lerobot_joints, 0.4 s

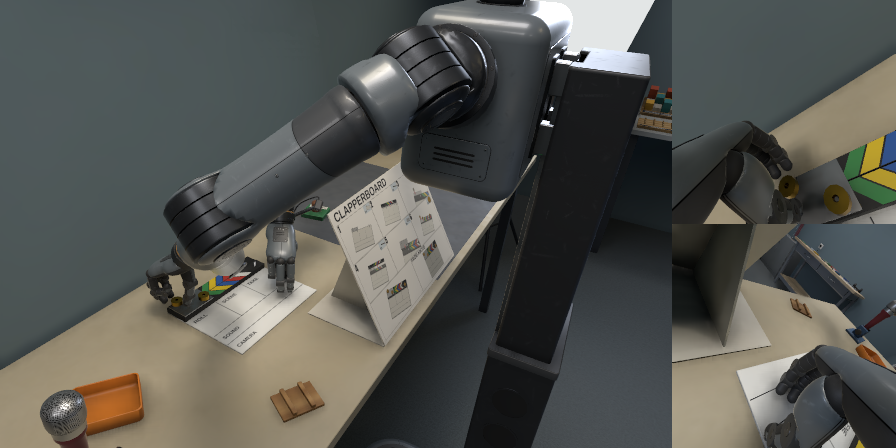R joints 57 30 -93 77 112 -43 -84, 427 -14 20, 0 0 -100, -50 87 0, 34, tips 17 21 123, 26 71 124, 6 72 124, -13 40 66. L joints 41 46 -85 83 10 -45 96, 577 188 40, -2 0 -100, -99 -13 2, 34, tips 17 -22 123, 26 -72 124, 6 -72 124, -13 -40 66. Torso joints 854. Base. Camera -114 779 711, 41 -77 -49, -87 -49 4
{"right_j1.pos": 56.7, "right_j2.pos": 30.4, "right_j3.pos": -93.2, "right_j4.pos": 77.0, "right_j5.pos": 112.2, "right_j6.pos": -43.1, "right_j7.pos": -83.6, "right_grip.pos": 36, "right_thumb_x.pos": 17.0, "right_thumb_y.pos": 21.2, "right_thumb_z.pos": 123.4, "right_index_x.pos": 25.7, "right_index_y.pos": 71.2, "right_index_z.pos": 124.3, "right_middle_x.pos": 5.6, "right_middle_y.pos": 72.3, "right_middle_z.pos": 124.3, "right_ring_x.pos": -13.1, "right_ring_y.pos": 40.0, "right_ring_z.pos": 66.3, "left_j1.pos": 40.6, "left_j2.pos": 46.2, "left_j3.pos": -85.5, "left_j4.pos": 82.6, "left_j5.pos": 10.2, "left_j6.pos": -44.8, "left_j7.pos": 96.3, "left_grip.pos": 35, "left_thumb_x.pos": 16.6, "left_thumb_y.pos": -21.9, "left_thumb_z.pos": 123.2, "left_index_x.pos": 25.8, "left_index_y.pos": -71.8, "left_index_z.pos": 124.4, "left_middle_x.pos": 5.6, "left_middle_y.pos": -72.5, "left_middle_z.pos": 124.4, "left_ring_x.pos": -13.1, "left_ring_y.pos": -40.3, "left_ring_z.pos": 66.0, "t1.pos": 853.8, "forward.pos": 0.0, "left.pos": 0.0, "turn_left.pos": 0.0}

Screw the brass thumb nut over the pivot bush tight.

{"right_j1.pos": 55.7, "right_j2.pos": 29.8, "right_j3.pos": -92.6, "right_j4.pos": 75.4, "right_j5.pos": 112.8, "right_j6.pos": -43.7, "right_j7.pos": -85.3, "right_grip.pos": 37, "right_thumb_x.pos": 17.7, "right_thumb_y.pos": 20.6, "right_thumb_z.pos": 124.3, "right_index_x.pos": 25.8, "right_index_y.pos": 72.6, "right_index_z.pos": 125.3, "right_middle_x.pos": 5.6, "right_middle_y.pos": 72.4, "right_middle_z.pos": 124.4, "right_ring_x.pos": -13.2, "right_ring_y.pos": 40.0, "right_ring_z.pos": 66.5, "left_j1.pos": 39.0, "left_j2.pos": 27.3, "left_j3.pos": -73.1, "left_j4.pos": 68.5, "left_j5.pos": 18.4, "left_j6.pos": -81.3, "left_j7.pos": 124.4, "left_grip.pos": 35, "left_thumb_x.pos": 16.7, "left_thumb_y.pos": -21.8, "left_thumb_z.pos": 123.2, "left_index_x.pos": 26.0, "left_index_y.pos": -71.4, "left_index_z.pos": 124.4, "left_middle_x.pos": 5.6, "left_middle_y.pos": -72.4, "left_middle_z.pos": 124.0, "left_ring_x.pos": -13.2, "left_ring_y.pos": -40.4, "left_ring_z.pos": 66.3, "t1.pos": 854.0, "forward.pos": 0.0, "left.pos": 0.0, "turn_left.pos": 0.0}
